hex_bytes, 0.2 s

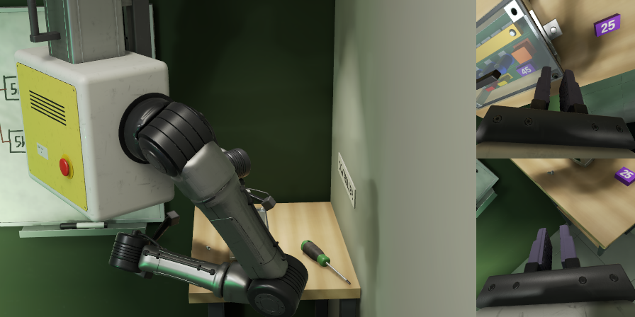R -182 815 1564, 34 51 79, 84 22 -50, 15. L -32 810 1689, -1 100 0, -60 -1 -80, 16. Base. Camera 884, -1 34 94, 100 2 0

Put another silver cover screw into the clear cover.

800800800800800800D647D47F37258038026F1D33800800800
